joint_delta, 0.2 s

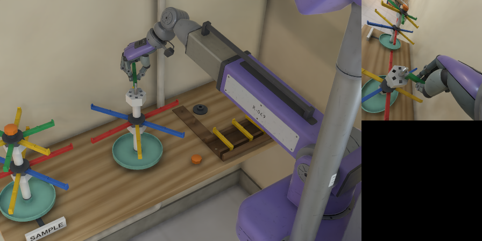R joints -4 96 128 32 -72 -58, 708 153 292, 5 2 -100, 52 85 4, 7, tips 14 37 122, 23 58 122, 5 59 123, -8 29 64, -17 31 57. Torso joints 660. Base. Camera -457 808 1297, 61 -44 -66, -56 -83 3

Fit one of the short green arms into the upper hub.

R499492497500511493493t504521491i498489496m500489495r500500499l501500501 B500500500
